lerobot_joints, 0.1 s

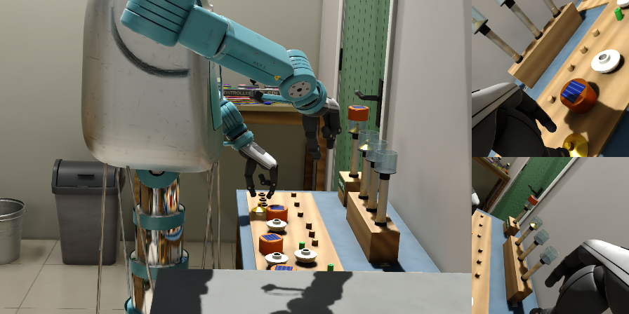R joints 38 98 -59 130 120 -21 -49, 346 -288 1063, 16 21 -97, 59 77 26, 21, tips 15 22 124, 15 72 126, 6 43 74. L joints 4 53 -65 124 -14 -56 67, 258 180 817, 0 0 -100, -96 28 0, 15, tips 15 -26 125, 15 -68 126, 6 -44 74. Torso joints 411. Base. Camera 134 -1652 1404, 3 97 -26, 100 -2 3
{"right_j1.pos": 37.7, "right_j2.pos": 98.5, "right_j3.pos": -58.5, "right_j4.pos": 129.7, "right_j5.pos": 120.0, "right_j6.pos": -21.1, "right_j7.pos": -48.8, "right_grip.pos": 22, "right_thumb_x.pos": 15.4, "right_thumb_y.pos": 21.6, "right_thumb_z.pos": 124.1, "right_index_x.pos": 15.2, "right_index_y.pos": 71.6, "right_index_z.pos": 125.5, "right_middle_x.pos": 6.2, "right_middle_y.pos": 43.1, "right_middle_z.pos": 74.4, "left_j1.pos": 4.4, "left_j2.pos": 52.5, "left_j3.pos": -65.2, "left_j4.pos": 124.1, "left_j5.pos": -13.8, "left_j6.pos": -56.5, "left_j7.pos": 67.0, "left_grip.pos": 15, "left_thumb_x.pos": 14.8, "left_thumb_y.pos": -26.2, "left_thumb_z.pos": 124.5, "left_index_x.pos": 15.1, "left_index_y.pos": -67.8, "left_index_z.pos": 125.5, "left_middle_x.pos": 6.4, "left_middle_y.pos": -43.6, "left_middle_z.pos": 73.8, "t1.pos": 411.4, "forward.pos": 0.0, "left.pos": 0.0, "turn_left.pos": 0.0}

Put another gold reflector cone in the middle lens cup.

{"right_j1.pos": 37.7, "right_j2.pos": 98.5, "right_j3.pos": -58.5, "right_j4.pos": 129.7, "right_j5.pos": 120.1, "right_j6.pos": -21.1, "right_j7.pos": -48.8, "right_grip.pos": 21, "right_thumb_x.pos": 15.5, "right_thumb_y.pos": 21.2, "right_thumb_z.pos": 124.1, "right_index_x.pos": 15.7, "right_index_y.pos": 71.6, "right_index_z.pos": 125.5, "right_middle_x.pos": 6.1, "right_middle_y.pos": 43.2, "right_middle_z.pos": 74.6, "left_j1.pos": 3.9, "left_j2.pos": 51.3, "left_j3.pos": -65.2, "left_j4.pos": 121.0, "left_j5.pos": -15.1, "left_j6.pos": -54.4, "left_j7.pos": 67.6, "left_grip.pos": 7, "left_thumb_x.pos": 14.7, "left_thumb_y.pos": -31.8, "left_thumb_z.pos": 124.5, "left_index_x.pos": 15.1, "left_index_y.pos": -62.1, "left_index_z.pos": 125.5, "left_middle_x.pos": 6.4, "left_middle_y.pos": -43.8, "left_middle_z.pos": 73.4, "t1.pos": 411.4, "forward.pos": 0.0, "left.pos": 0.0, "turn_left.pos": 0.0}
